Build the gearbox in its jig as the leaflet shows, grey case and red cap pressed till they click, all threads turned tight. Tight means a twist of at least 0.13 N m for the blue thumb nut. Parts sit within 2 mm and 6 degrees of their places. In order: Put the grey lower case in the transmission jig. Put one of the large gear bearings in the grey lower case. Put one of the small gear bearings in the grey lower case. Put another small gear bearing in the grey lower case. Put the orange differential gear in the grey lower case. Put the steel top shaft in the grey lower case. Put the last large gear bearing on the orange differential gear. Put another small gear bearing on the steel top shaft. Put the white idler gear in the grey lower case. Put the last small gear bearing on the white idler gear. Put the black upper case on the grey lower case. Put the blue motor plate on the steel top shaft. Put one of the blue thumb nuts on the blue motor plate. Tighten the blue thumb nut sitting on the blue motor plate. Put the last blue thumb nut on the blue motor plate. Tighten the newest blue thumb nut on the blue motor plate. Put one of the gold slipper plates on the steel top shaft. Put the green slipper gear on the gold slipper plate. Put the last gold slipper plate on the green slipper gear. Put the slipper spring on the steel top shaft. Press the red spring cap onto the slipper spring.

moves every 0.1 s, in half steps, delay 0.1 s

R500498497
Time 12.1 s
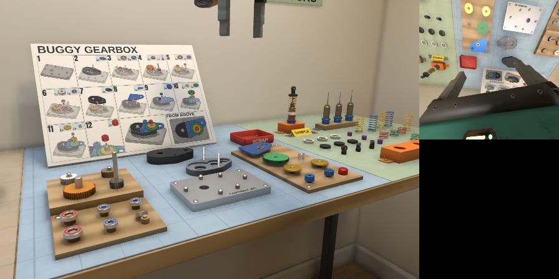C515 R518491435500600500434500425110

E490507
E468522
E444539
E433546
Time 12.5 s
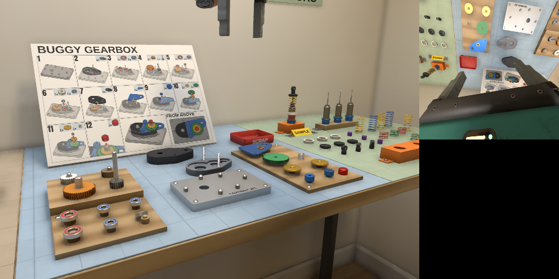C515 R518491435500600500434500425110

E445538
hold
hold
hold
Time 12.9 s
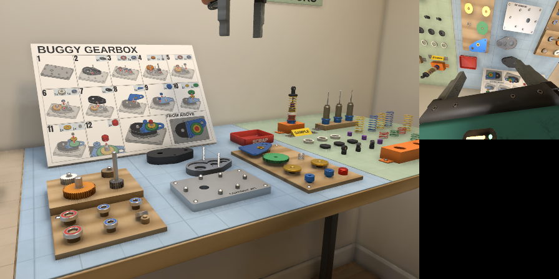C515 R518491435500600500434500425110

hold
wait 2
R500500497500498500500
R498508494500492500500
R494522490500482500500
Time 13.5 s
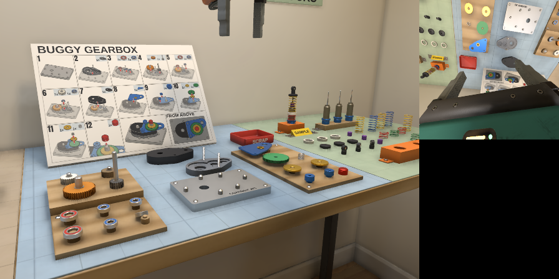C515 R518491435500600500434500425110

R487538485500470500500
R484552480500460500500
R480560477500454500500
R480564477500452500500
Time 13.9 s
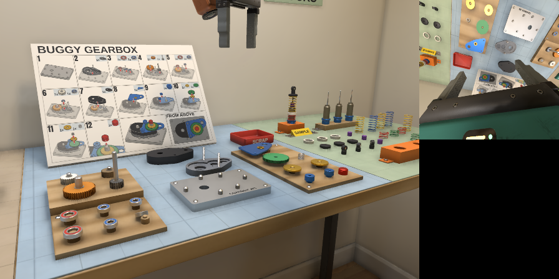C515 R516498432500600500448500414110

R478564478500452500500
R478564477501452502500
R478564476501452502500
R480564477501452502500
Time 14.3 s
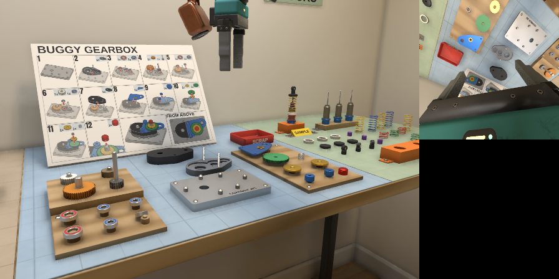C515 R512509429500600500474500403110

R478566476500452500500
R478564477500452500500
R478564478500452500500
R480564476500452500500
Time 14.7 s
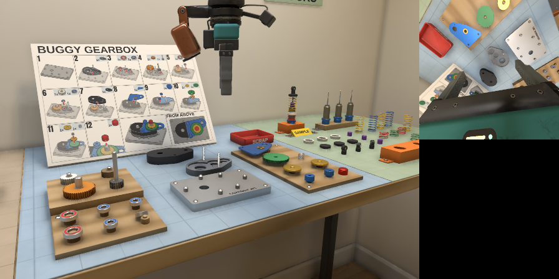C515 R508520425500600500502500400110

R479566477500452500500
R479568475500454500500
R476572475500454502500
R478574475499454502500
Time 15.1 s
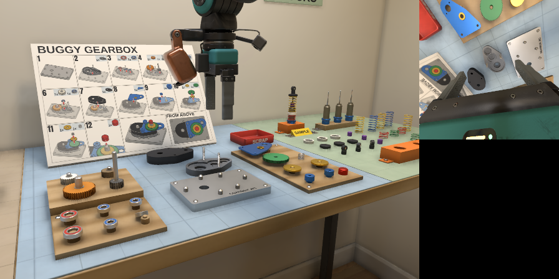C515 R505532422501600500529500404110

R482566479500452500500
R487556484500454500500
R492540489500466500500
R496530495500480500500
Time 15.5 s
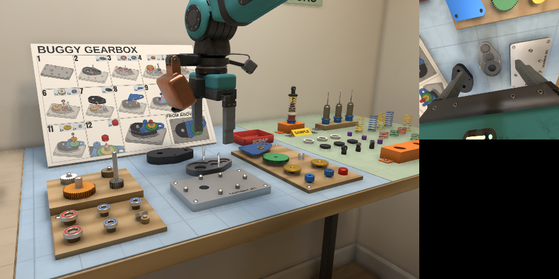C515 R502543419500600500554500416110

R499516497
R501508498
hold
hold
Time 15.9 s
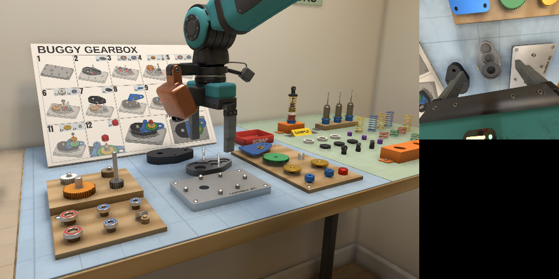C515 R501546418500600500559500419110

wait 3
R501496498
hold
hold
R501496498
hold
hold
R501508498500500500463
R501518498
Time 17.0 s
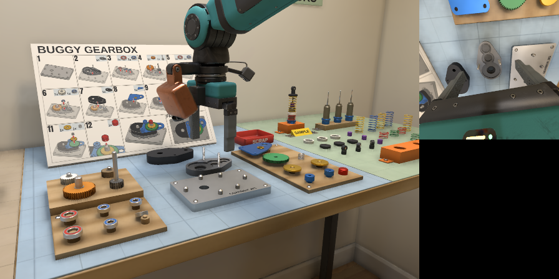C515 R501546418500600500559500419108

R503536500
R503548500
R501546498
R501536498
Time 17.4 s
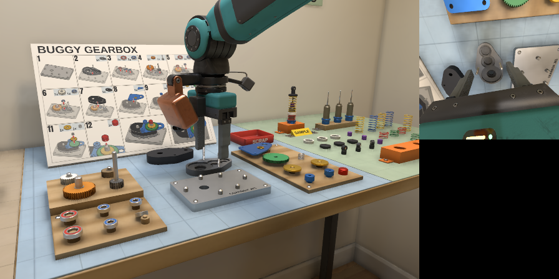C515 R501552418500600500559500419073

R501520498
R501508498
hold
R500498500499500502472
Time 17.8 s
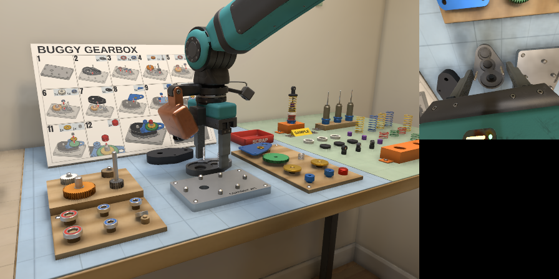C515 R501556418500600500559500419073

hold
R501498498
hold
hold
hold
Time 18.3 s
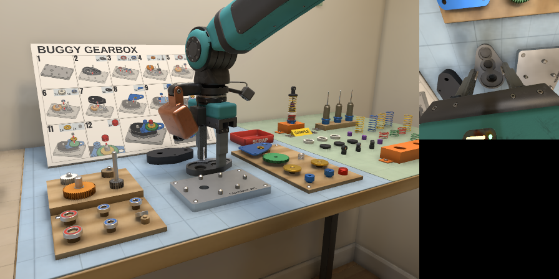C515 R501556418500600500559500419057

R501488498
R501478496500502500500
R501460481500506500500
R504448461500510500500
R508448430500512500500
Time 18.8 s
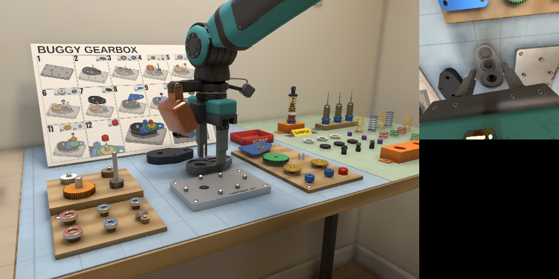C515 R501553418500600500558500418057

R509458405500512500500
R511472388500512500500
R512484384500510500500
R511496397500510500500
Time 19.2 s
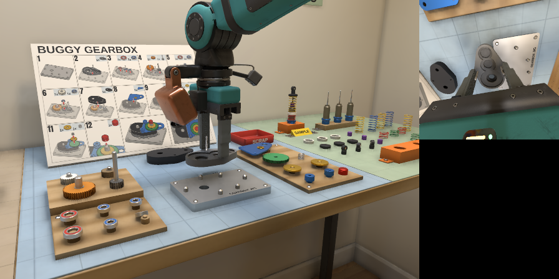C515 R503546404500600500552500415057

R510506416500510500500
R506514446
R504518472
R501514489499502502500
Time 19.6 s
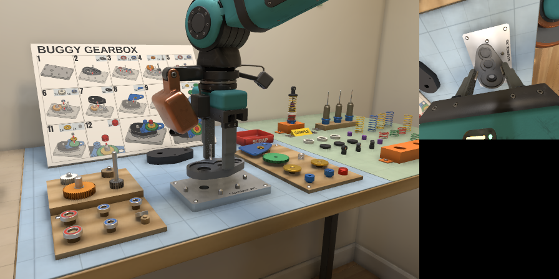C515 R504547389500600501547500412057

hold
hold
hold
R502504501
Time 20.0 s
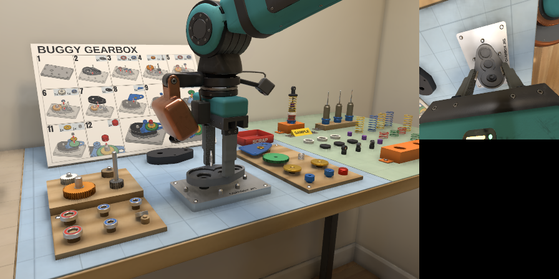C515 R504549388500600500546500411057

R501510503
R501516503
R502516501
hold
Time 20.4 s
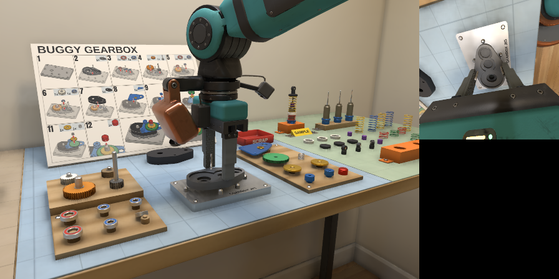C515 R504551388500600500546500411057

hold
hold
hold
R501498498
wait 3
R501498498500502500500
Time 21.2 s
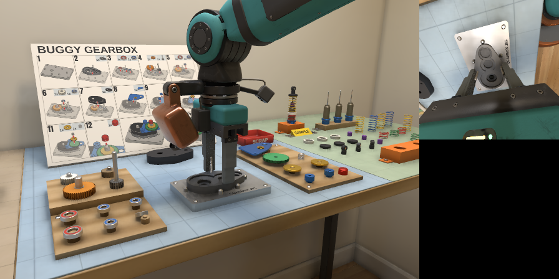C515 R504552388500600500546500411057

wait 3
R503506499
R503514499
R503522499
R503528499
R503530499
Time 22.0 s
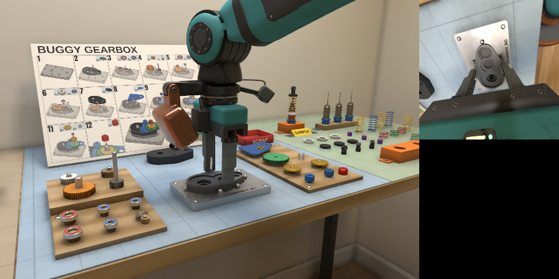C515 R504552388500600500546500411057

hold
hold
hold
R501518498
R501510498
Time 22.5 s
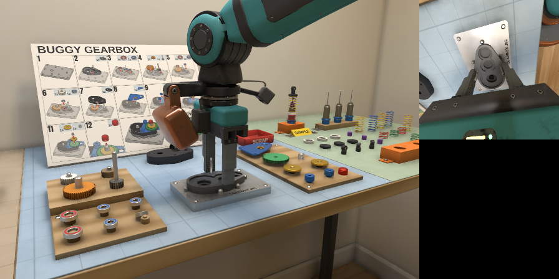C515 R504553388499600500546501411057

R501502498
R503494499501500498500
hold
R503494499
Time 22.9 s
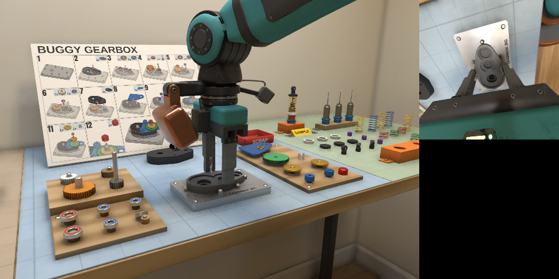C515 R504552388500600500546500411057

hold
hold
hold
R501502498
R501510498
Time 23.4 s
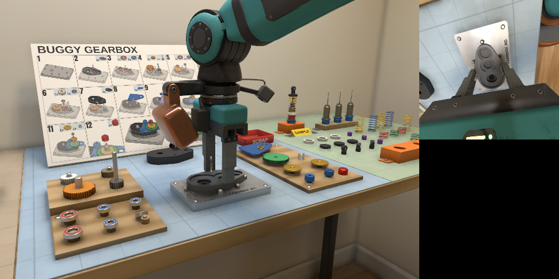C515 R504552388500600500546500411057

R501518498
R503526499
R503532499
R502538501
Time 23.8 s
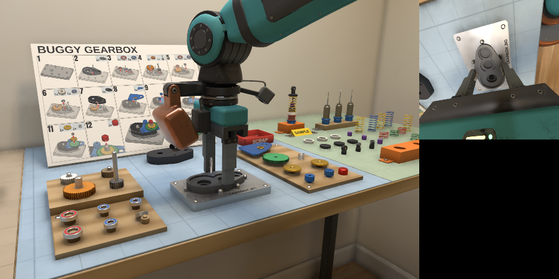C515 R504553388499600500546500411057

R503540499
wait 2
R503532499
R503526499
R503516499
R503506499
R503498499
R503494499
R503492499
hold
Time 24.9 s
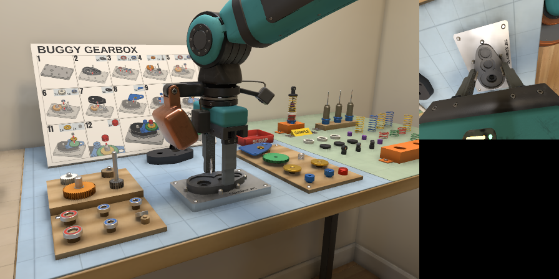C515 R504553388500600500546500411057

hold
R503492499501500498510
R503492499501500498508
hold
hold
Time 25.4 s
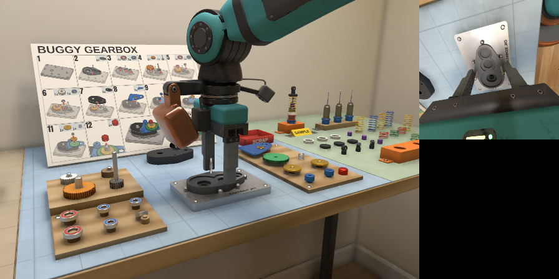C515 R504552388500600500546500411065

R501498498
R501486498
R501468498
R500436500
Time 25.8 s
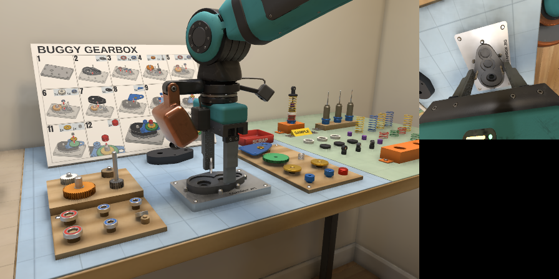C515 R504551388500600500546500411065

R495408497500500500497
R476396485
R452406471500500500494
R423448454
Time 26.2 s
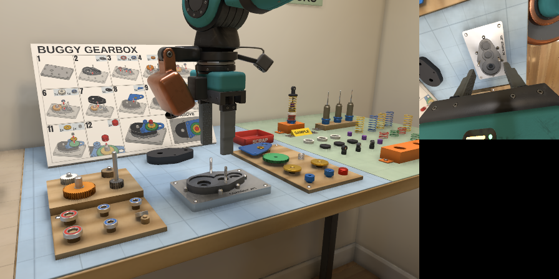C515 R502537387500600500546500411057

R400490442500500500494
R384522432
R379534429499500502494
R380540427
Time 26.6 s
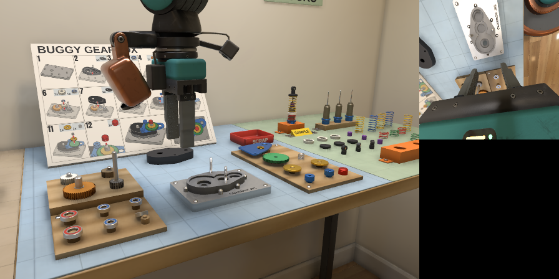C515 R486535378501600501546500411045

R380542427499500502494
R379544429
R381544430499498502496
R392544435
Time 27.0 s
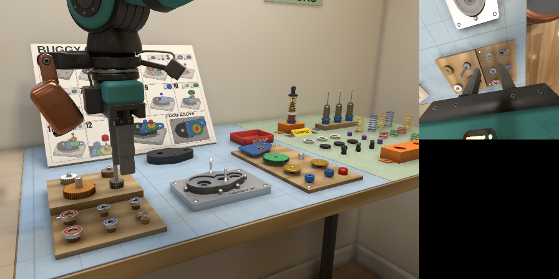C515 R465542366501600501546500411035

R408542443
R438540463
R467536481
R489524492
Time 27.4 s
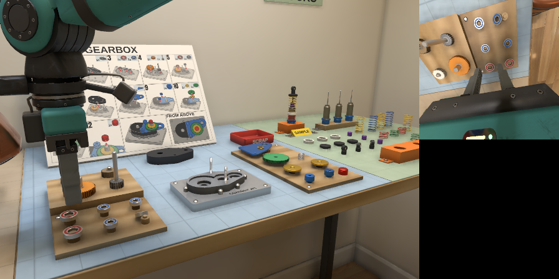C515 R451549358500600501546500411035

hold
hold
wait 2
R504504502
R504510502
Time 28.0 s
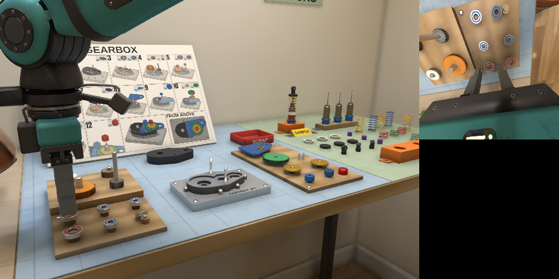C515 R450551357500600500546500411035

R504516502
R502516501
R503512499
hold
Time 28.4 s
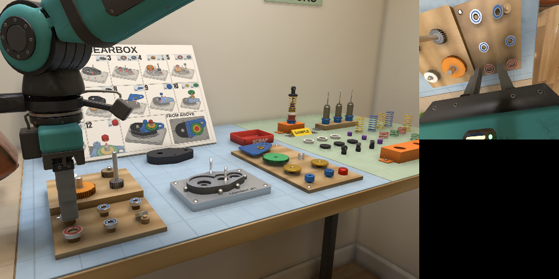C515 R450554357500600500546500411035

R503500499
R502498501500500500486
hold
hold
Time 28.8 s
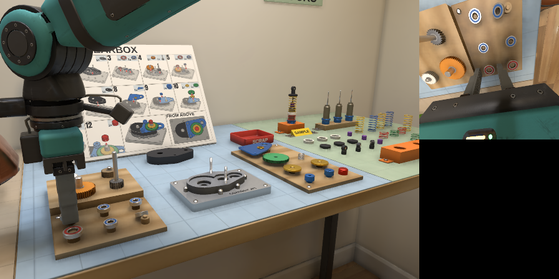C515 R450555357500600500546500411031

R503498499
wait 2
R503488499
R506474501
R519456510
R540446523
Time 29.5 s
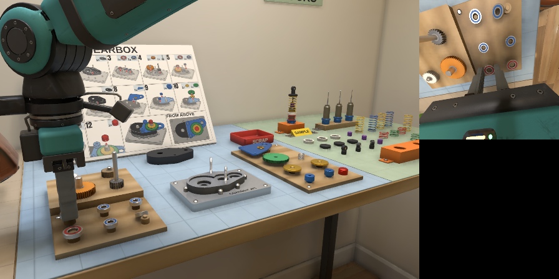C515 R450554357500600500546500411023

R567454540
R592470553
R606486560
R613496564
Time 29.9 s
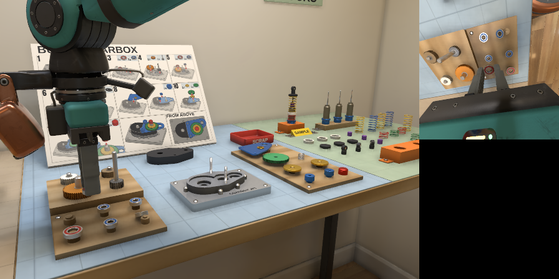C515 R459546363500600500546500411023

R613502564
R616504563
R614504562
R612504563
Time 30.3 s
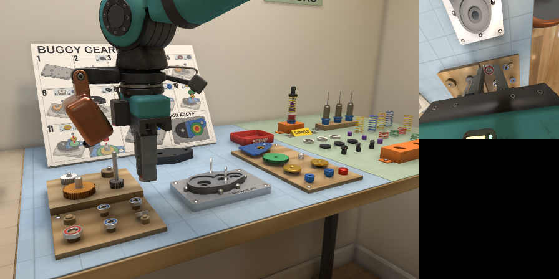C515 R478546374499600500546500411023

R599508556
R582514545
R555520529
R528522515
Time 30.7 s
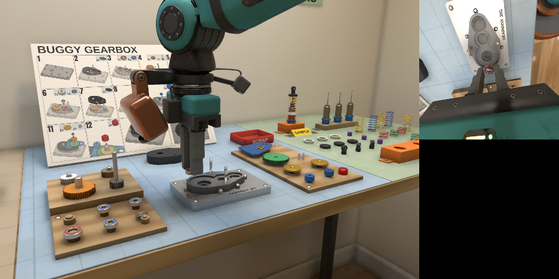C515 R495548383499600500546500411023

R511518506
hold
hold
R501498498
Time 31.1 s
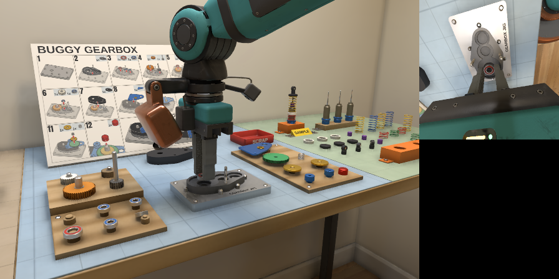C515 R498551385500600500546500411023

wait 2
R501502498
R501508498
R501512498
R501512498
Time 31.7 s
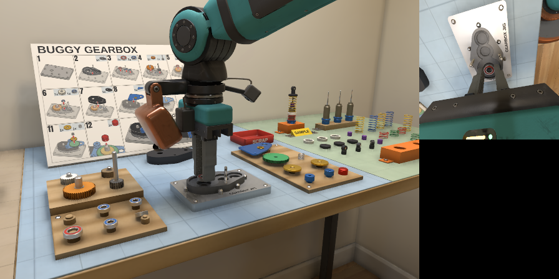C515 R498552385500600500546500411023

hold
hold
hold
hold
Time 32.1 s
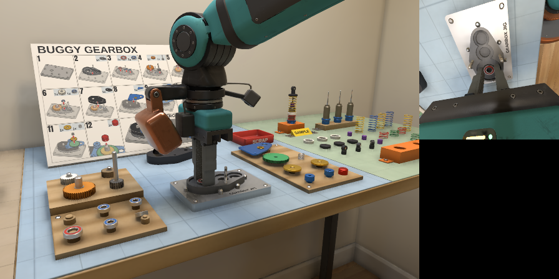C515 R498554385500600500546500411023

R500498500500502500503
hold
hold
hold
hold
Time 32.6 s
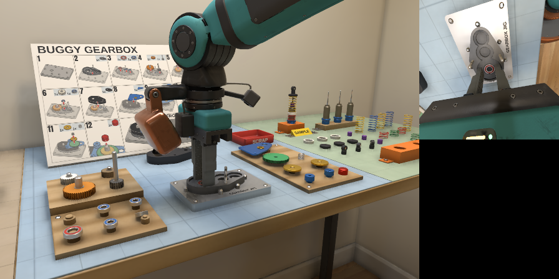C515 R498554385500600500546500411026

hold
R501486498
R497476496
R480462486
R458456472
R430464457
